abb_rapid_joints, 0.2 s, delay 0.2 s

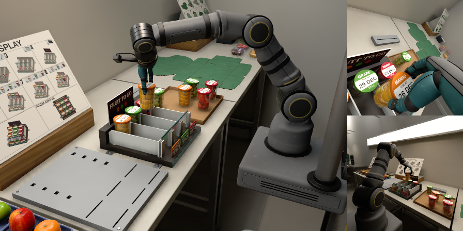R joints -20 29 15 71 -43 92 106, 512 135 988, 0 0 -100, 34 -94 0, 46, tips 12 9 104, 18 68 105, 3 68 105. Torso joints 455. Base. Camera 8 1035 1401, 37 -82 -45, -91 -42 2
MoveAbsJ [-19.7,28.9,14.7,70.6,-43.0,91.5,106.4], vmax, fine, tool0;
g_MoveTo 46.2;
Set_thumb [12.3,9.1,104.4];
Set_index [17.6,67.5,105.2];
Set_middle [2.8,68.3,105.0];
Set_torso [455.0];
Set_base [0.0,0.0,0.0];

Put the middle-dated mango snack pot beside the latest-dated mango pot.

MoveAbsJ [-28.5,36.9,15.8,64.2,-43.5,95.1,113.8], vmax, fine, tool0;
g_MoveTo 31.3;
Set_thumb [12.9,30.1,101.4];
Set_index [17.0,53.1,103.2];
Set_middle [3.3,59.8,103.2];
